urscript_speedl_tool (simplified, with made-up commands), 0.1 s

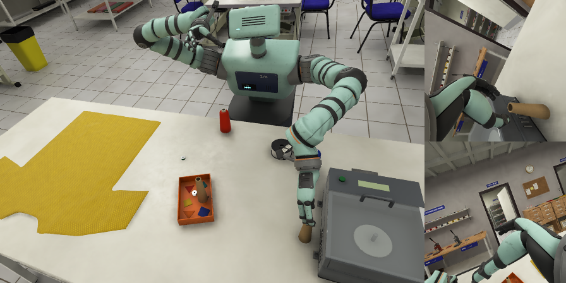R -51 323 774, 52 27 -81, -77 -26 -58, 81, tips 13 -10 103, 18 89 104, 3 90 105. L 183 617 368, 28 93 -23, 35 12 93, 40, tips 12 -13 104, 20 -65 105, 5 -65 105. Camera 1563, -8 68 73, 99 11 0

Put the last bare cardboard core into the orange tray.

right: speedl(in_tool([0.000, 0.000, 0.000, 0.00, 0.00, 0.00]), a=5)
right: rq_move(0)
right: set_thumb([0.000, 0.000, 0.000])
right: set_index([0.000, 0.000, 0.000])
right: set_middle([0.000, 0.000, 0.000])
left: speedl(in_tool([0.020, 0.008, 0.056, 0.00, 0.00, 0.00]), a=5)
left: rq_move(133)
left: set_thumb([0.000, 0.000, 0.000])
left: set_index([0.000, 0.000, 0.000])
left: set_middle([0.000, 0.000, 0.000])
